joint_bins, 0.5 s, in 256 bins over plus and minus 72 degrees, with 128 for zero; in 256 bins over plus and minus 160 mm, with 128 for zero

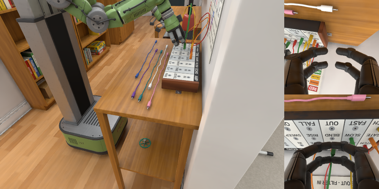R joints -31 28 8 75 131 103 86, 639 57 856, 50 -3 -86, 0 100 -4, 0, tips 19 -5 131, 18 4 132, -18 6 129, -18 -7 130. L joints 18 -29 50 87 45 -76 -87, 571 264 873, 76 -13 -64, 4 99 -16, 16, tips 19 16 131, 18 -16 131, -18 -16 131, -18 16 130. Torso joints 678. Base. Camera 687 -801 1183, -25 75 -61, 96 28 -4

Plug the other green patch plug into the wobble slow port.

125 132 127 121 116 133 124 0 128 128 128 128 128 128 128 128 128 128 128 128 128 128 128 128 128 128 128 33 128 128 128 128 128 128 128 128 128 128 128 128 128 128 128 128
